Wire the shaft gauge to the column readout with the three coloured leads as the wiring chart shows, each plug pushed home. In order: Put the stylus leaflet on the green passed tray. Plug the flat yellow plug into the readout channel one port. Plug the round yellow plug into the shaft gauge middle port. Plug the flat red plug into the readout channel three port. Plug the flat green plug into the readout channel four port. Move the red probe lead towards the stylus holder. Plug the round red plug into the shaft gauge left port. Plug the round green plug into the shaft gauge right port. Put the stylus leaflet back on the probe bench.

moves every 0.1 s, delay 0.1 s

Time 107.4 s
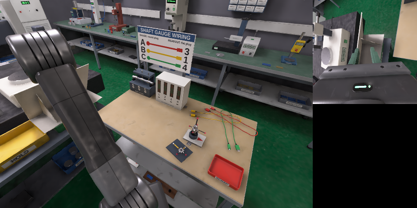C540 R380599445483575564586543472034e437533333

R563503508500485496500
R563505506501485495500
R563506504501486495500
R563507502501487495500
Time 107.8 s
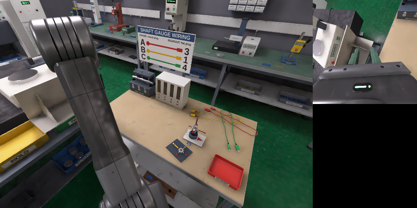C540 R407601449473576559592538492034e452527332

R563509500501488495500
R563510498501488495500
R563510496501488495500
R563511494501488495500
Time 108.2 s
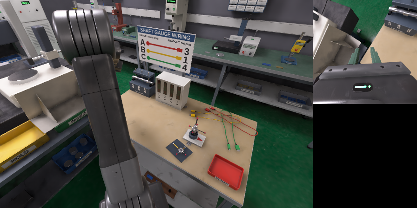C540 R434605449468577555594532510034e464523332

R562513491501488495500
R561513490501488495500
R560514488501487495500
R560516486501487496500
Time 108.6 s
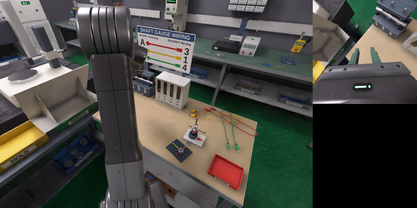C540 R461610446463578551593526528034e475522332

R560517485501487496500
R559517484501486496500
R558517483501485496500
R558518482502485497500
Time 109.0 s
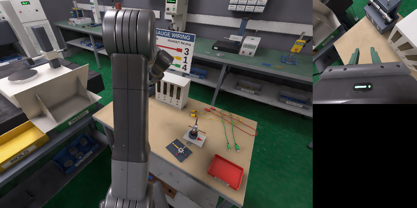C540 R487618439458579544586520547034e486524335

R558518481502485497500
R557518481502485497500
R557519481502484496500
R557521482503484497500
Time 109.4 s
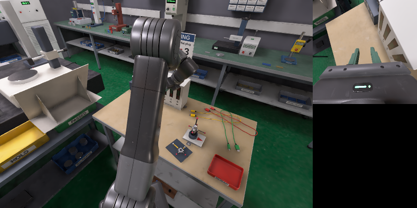C540 R512626432452580536574515566034e499528340

R556523484503483497500
R556525487503483497500
R554528491503482497500
R552531494504482497500
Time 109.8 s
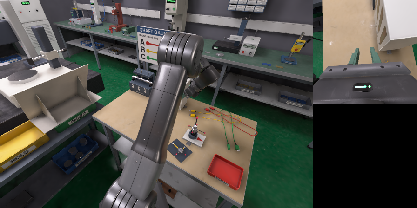C540 R536637426447581527555509583034e515538347

R547533497504483498500
R541533499503484498500
R532530500503486498500
R524525501503489499500
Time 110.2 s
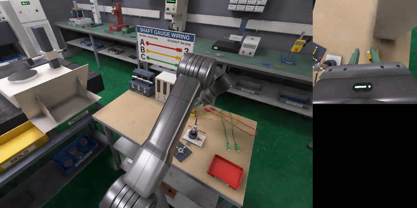C540 R556651425444581517532503595034e530555356

R517518500502492499500
R511512499501495499500
R505505499
hold
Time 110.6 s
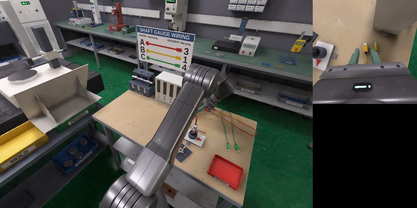C540 R563659425443581512522501598034e536566361

hold
R498500499
R496504499
R494509500
R493514500
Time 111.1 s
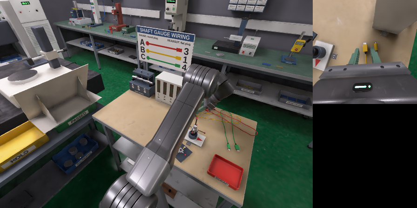C540 R562660425443581512522501598034e536566361

R492517500
R493516500
R495513500
R497509500
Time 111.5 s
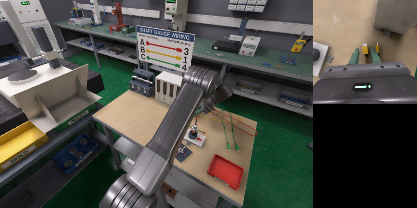C540 R560667426443581512522501598034e536569363

R497506499
R498503499
hold
hold
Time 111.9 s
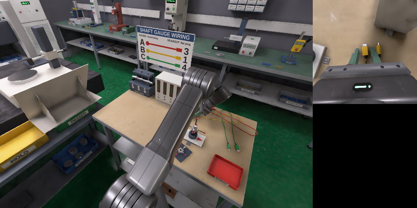C540 R559670426443581512522501598034e536570364

R500499498500500500466
hold
hold
R499499499
hold
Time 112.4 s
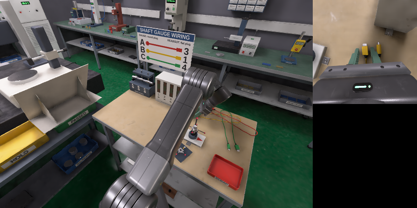C540 R559670426443581512522501598032e536570364

hold
hold
hold
R501492503500502500500
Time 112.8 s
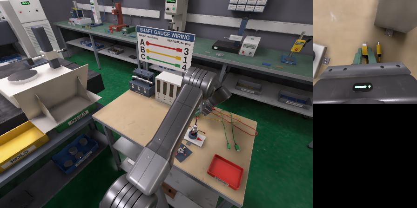C540 R559670426443581512522501598017e536570364

R502485507500505499500
R503477511500508499500
R504471515500511499500
R506463520499515499500
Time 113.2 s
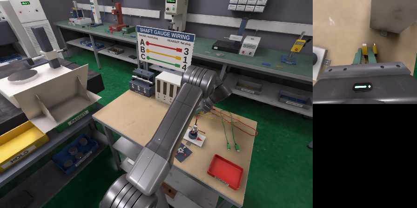C540 R560665429444582516529501596017e535568363

R506458523499519499500
R507457525499523498500
R506461524498525497500
R504467522497526497500
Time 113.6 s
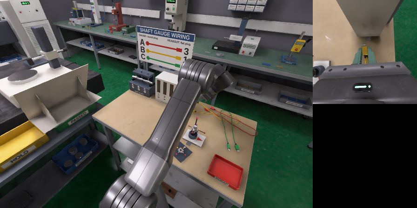C540 R563648439453583529554502584017e531560360

R503471519497526498500
R502476516497526498500
R501480513497526497500
R499482510498526497500
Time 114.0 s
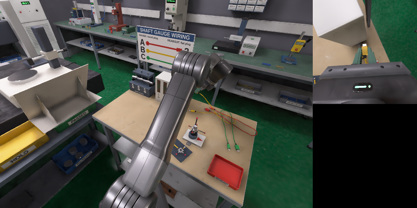C540 R564636448469586540582503557017e525553358

R498483507499527498500
R497485503499527498500
R496487500499526498500
R494487496500526498500
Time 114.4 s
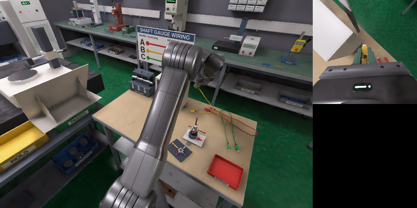C540 R564629452489588546598501521017e517545355

R492488493501526498500
R490488487503526498500
R487489480503527498500
R482491470504526498500
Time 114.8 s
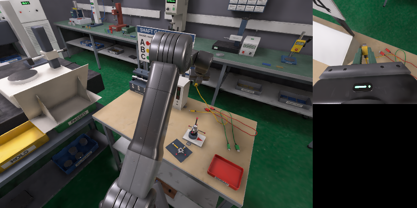C540 R561624449510587548598499482017e507537350

R477494463504525498500
R470500461503520499500
R462508464502515500500
R455515476501509501500
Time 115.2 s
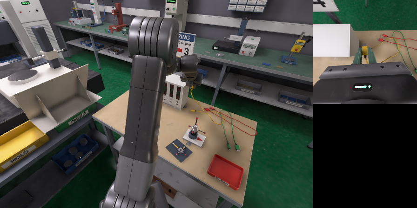C540 R552622435529584545586498449017e497527338

R450520489
R449523502
R450524510500499501500
R452526517501498501500
